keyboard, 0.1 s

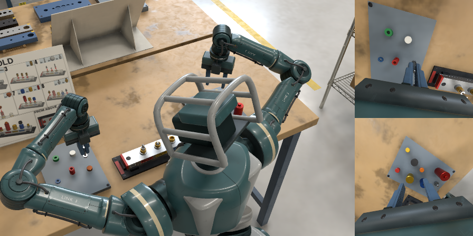R 174 992 1153, 0 100 0, 96 0 -28, 48. L -275 1056 871, 0 100 1, 88 0 48, 7. Base. Camera 1138, 2 72 70, 100 -3 0

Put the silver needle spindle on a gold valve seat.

L> d20 r10 w6 x7
